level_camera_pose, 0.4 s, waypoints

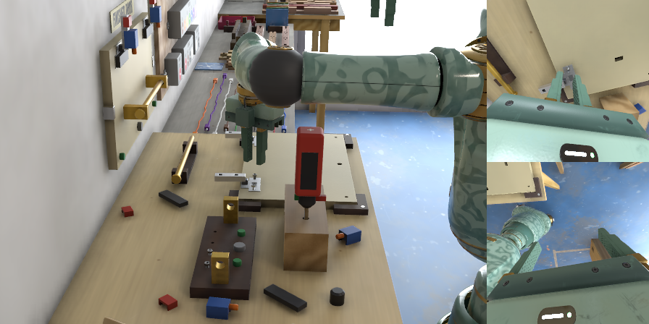R 340 312 1696, 0 100 -1, -11 1 99, 110. L 24 522 1297, 1 100 0, 83 0 -56, 21. Base. Camera 593, 0 38 92, 100 0 0
R585578674500600499489501599110 L506631574501600500583500444021 B500500500

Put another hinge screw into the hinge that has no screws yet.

B523450565
